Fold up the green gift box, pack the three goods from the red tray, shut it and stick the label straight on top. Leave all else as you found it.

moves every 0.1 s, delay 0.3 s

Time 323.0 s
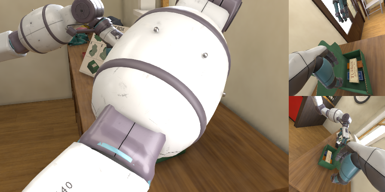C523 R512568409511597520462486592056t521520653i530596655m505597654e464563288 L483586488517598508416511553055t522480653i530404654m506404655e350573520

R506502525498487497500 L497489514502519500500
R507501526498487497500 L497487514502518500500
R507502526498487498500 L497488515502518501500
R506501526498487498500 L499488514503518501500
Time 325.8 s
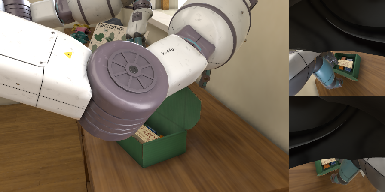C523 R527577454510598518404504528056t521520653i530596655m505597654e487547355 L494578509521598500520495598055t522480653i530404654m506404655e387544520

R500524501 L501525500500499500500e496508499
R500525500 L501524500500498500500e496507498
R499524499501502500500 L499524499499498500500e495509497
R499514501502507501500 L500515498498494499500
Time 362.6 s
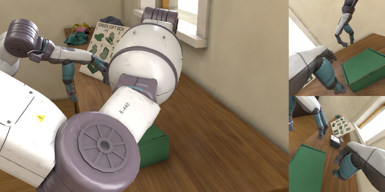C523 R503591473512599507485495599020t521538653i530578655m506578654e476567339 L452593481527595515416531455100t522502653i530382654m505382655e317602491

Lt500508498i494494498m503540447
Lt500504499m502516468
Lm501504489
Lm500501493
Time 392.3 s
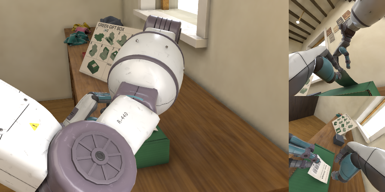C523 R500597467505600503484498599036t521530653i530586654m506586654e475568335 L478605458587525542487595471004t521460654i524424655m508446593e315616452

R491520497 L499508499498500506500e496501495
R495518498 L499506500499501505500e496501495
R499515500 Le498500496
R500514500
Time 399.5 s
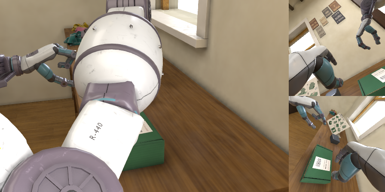C523 R491579445514599504502496600036t521530653i530586654m506586654e473564311 L439584492578558524445582483037t521482653i521402655m509446593e271582501

hold
hold
hold
hold
hold
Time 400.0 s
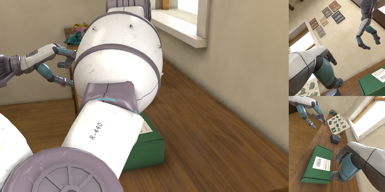C523 R491579445514599504502496600036t521530653i530586654m506586654e473564311 L439584492578558524445582483037t521482653i521402655m509446593e270581501

hold
hold
hold
hold
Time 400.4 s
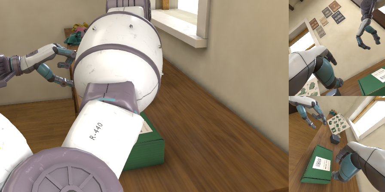C523 R491579445514599504502496600036t521530653i530586654m506586654e473564311 L439584492578558524445582483037t521482653i521402655m509446593e270581501

done
